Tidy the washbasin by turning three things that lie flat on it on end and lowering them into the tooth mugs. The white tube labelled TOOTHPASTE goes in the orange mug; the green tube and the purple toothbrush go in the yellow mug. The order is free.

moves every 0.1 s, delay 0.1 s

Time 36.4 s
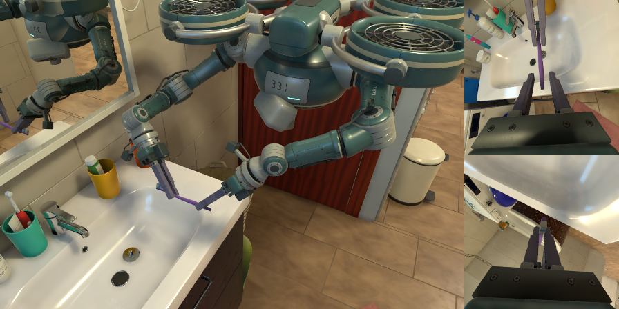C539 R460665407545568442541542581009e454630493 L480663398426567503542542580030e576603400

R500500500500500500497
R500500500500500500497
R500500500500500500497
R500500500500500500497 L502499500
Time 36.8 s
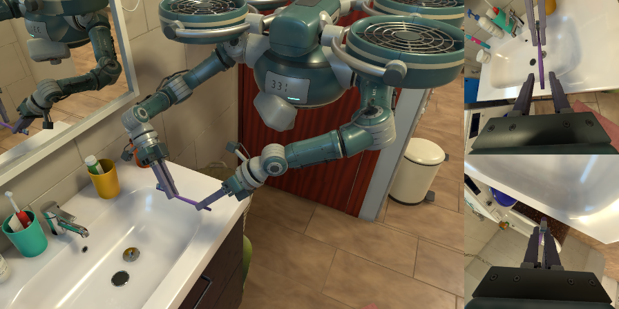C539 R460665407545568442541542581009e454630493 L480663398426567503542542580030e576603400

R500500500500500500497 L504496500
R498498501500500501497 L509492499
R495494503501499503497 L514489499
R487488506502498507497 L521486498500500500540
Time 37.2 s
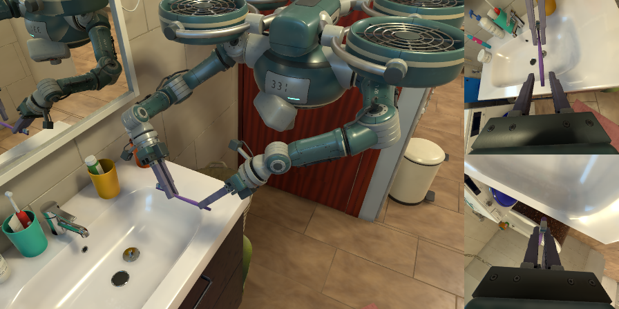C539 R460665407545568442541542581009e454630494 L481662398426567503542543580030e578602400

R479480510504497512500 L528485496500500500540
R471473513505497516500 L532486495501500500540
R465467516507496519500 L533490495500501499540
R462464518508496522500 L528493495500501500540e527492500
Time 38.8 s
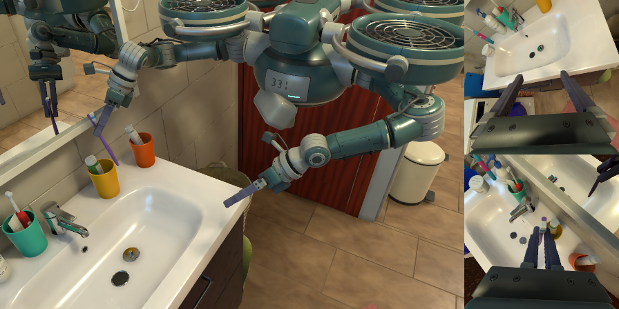C539 R406633437445580476474511596009e445605501 L501654395426567503542542580080e597595398

R486503511505497514497
R492501506502498508497
R496500503501500503497
R499500501500500501497
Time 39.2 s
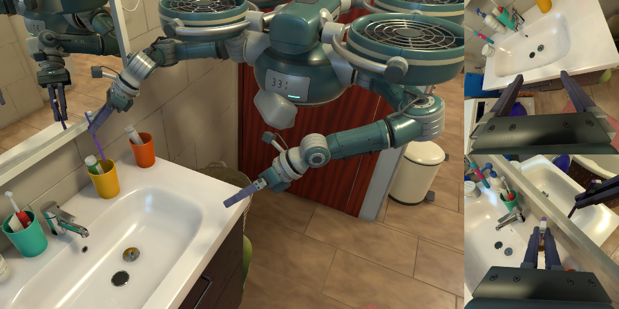C539 R400634441432570478470500595009e445605507 L501654395426567503542542580080e597595398

R500500500500500500497
R500500499500500500497
R500500499500500500497
R500500500500500500497
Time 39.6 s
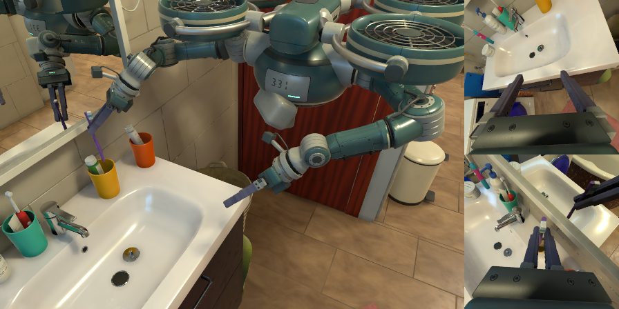C539 R400634441432570478470500595009e445605508 L501654395426567503542542580080e597595398

R500500500500500500497
R500500500500500500497
R500500500500500500497
R500500500500500500497
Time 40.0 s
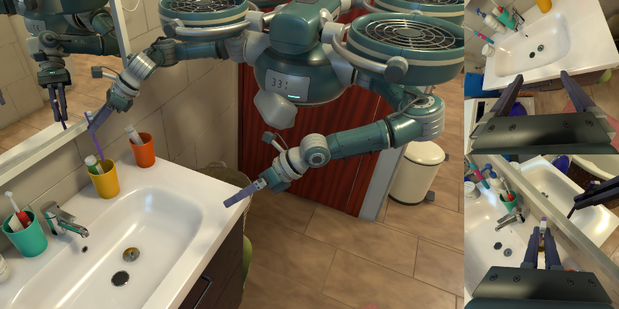C539 R400634441432570478470500595009e445605507 L501654395426567503542542580080e597595398

R500502500500500500497e500506499
R500505500500500500497e500506500
R500512500500500500497
R500519500500500500497
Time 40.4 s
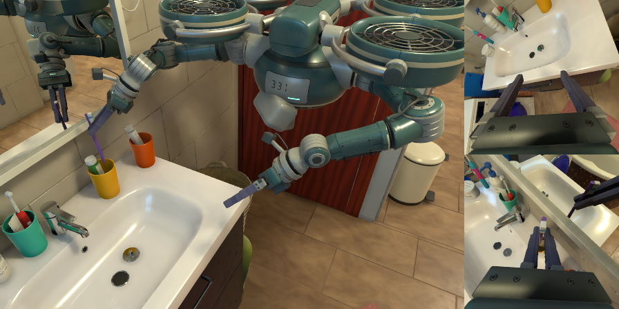C539 R400635441432570478470500595009e445607507 L501654395426567503542542580080e598596398

R501528500500500500497 L500500500
R501532500500500500497
R500534500500500500497
R500534500500500500497
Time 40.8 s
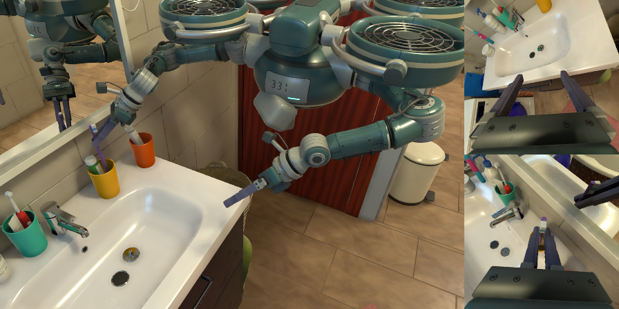C539 R400646441431570478470500595009e446609509 L501654395426567503542542580080e598596398

R500532500500500500497
R500529500500500499497
R500525500500500499497
R500519501500500500497
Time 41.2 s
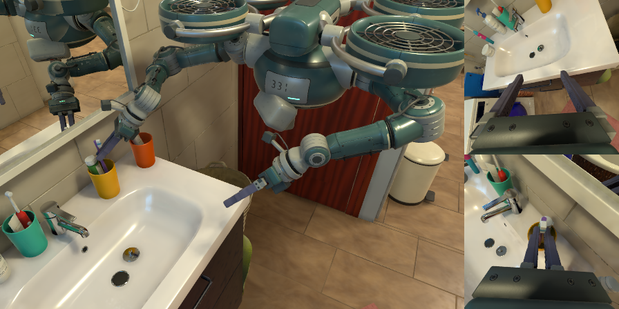C539 R400659441432570479470500595009e446613509 L501654395426567503542542580080e598596398

R501513500
R500508500
R500504500500500500516
R500502500
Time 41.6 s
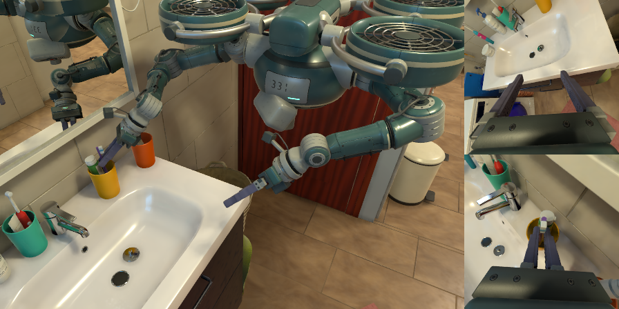C539 R400664441432570479470500595009e447615508 L501654395426567503542542580080e598596398

hold
hold
hold
hold
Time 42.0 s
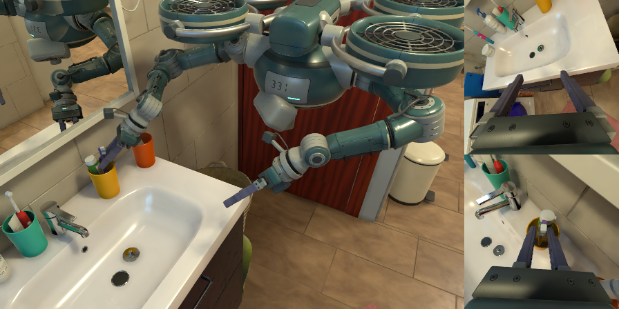C539 R400664441432570479470500595025e447615508 L501654395426567503542542580080e598596398

hold
hold
hold
hold
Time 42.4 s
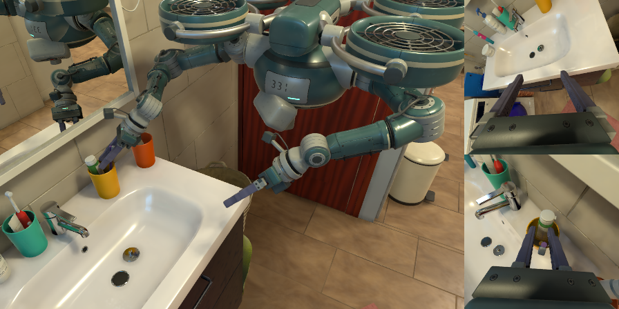C539 R400664441432570479470500595025e447615508 L501654395426567503542542580080e598596398

hold
R501496501
R504492502
R507484502
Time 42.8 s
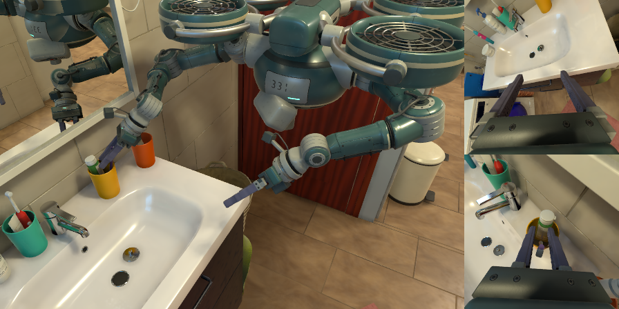C539 R400663441432570478470500595025e447615509 L501654395426567503542542580080e598596398

R510478503
R512471504
R515467505500500500540
R518470507500500500540
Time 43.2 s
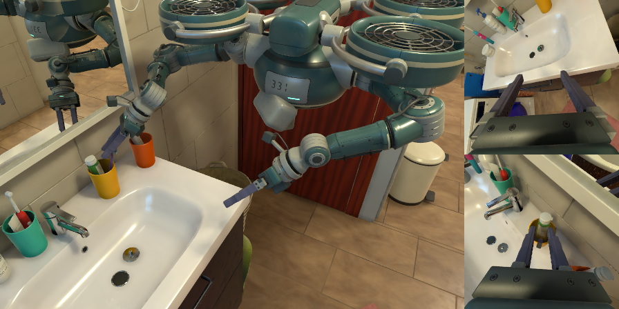C539 R405654442432570478470500595025e446612511 L501654395426567503542542580080e598596398

R522477509500500500540
R528488514501500500540
R532497518500500500540
R534506520500500500540
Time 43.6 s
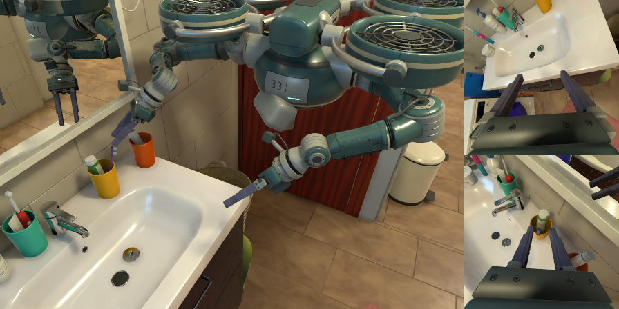C539 R414646447431569478469500595038e446608514 L501654395426567503542542580080e598596398

R531510519500501500538
R524510514
R516507510
R508504505501500499500
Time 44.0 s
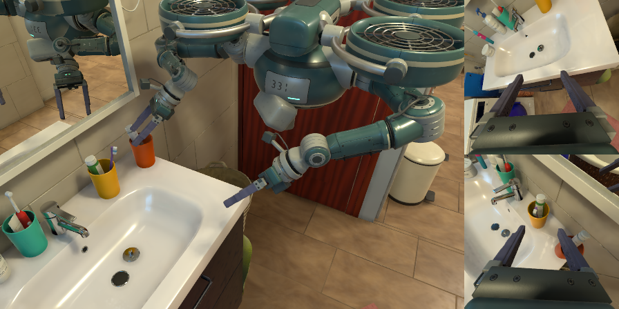C539 R425649453431569478470500595074e447606518 L501654395426567503542542580080e598596398

hold
hold
R500500500
hold
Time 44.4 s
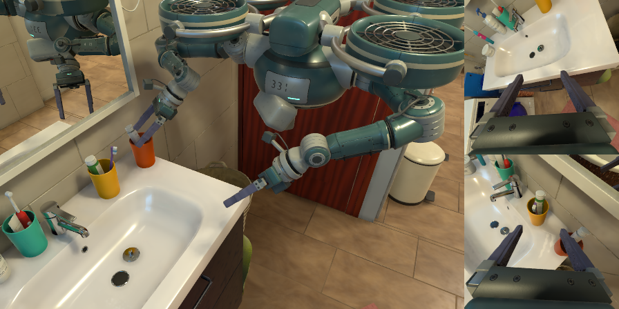C539 R426649454432570479470500595080e447606519 L501654395426567503542542580080e598596398

hold
hold
hold
hold
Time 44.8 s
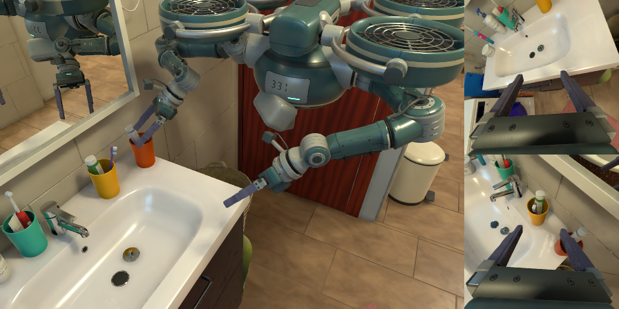C539 R426649454432570479470500595080e447606519 L501654395426567503542542580080e598596398

hold
hold
hold
hold
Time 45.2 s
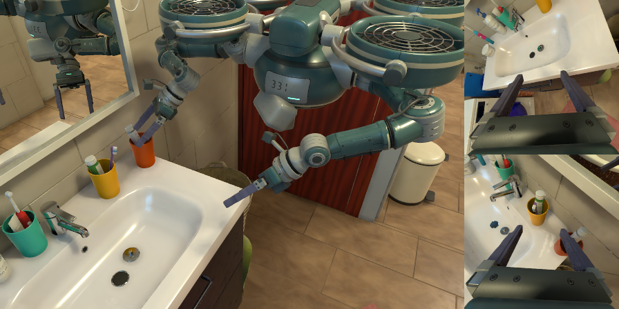C539 R426649454432570479470500595080e447606519 L501654395426567503542542580080e598596398

hold
hold
hold
hold
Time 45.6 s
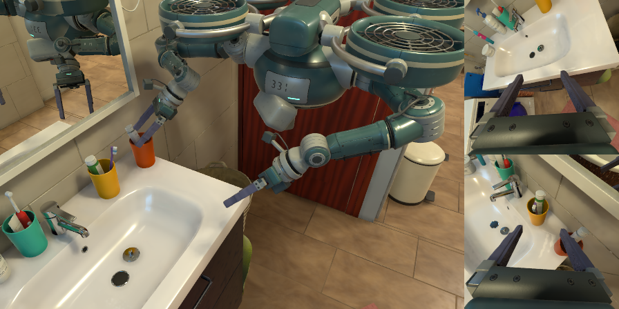C539 R426649454432570479470500595080e447606519 L501654395426567503542542580080e598596398

hold
hold
hold
hold
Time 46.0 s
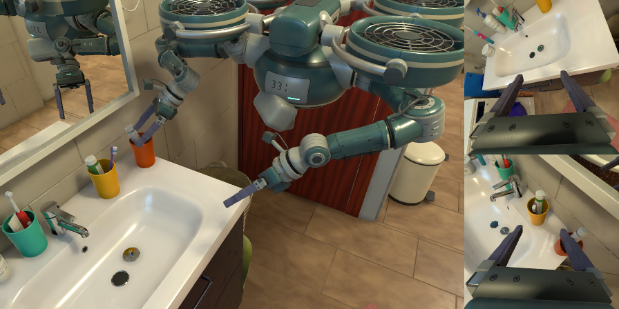C539 R426649454432570479470500595080e447606519 L501654395426567503542542580080e598596398

done
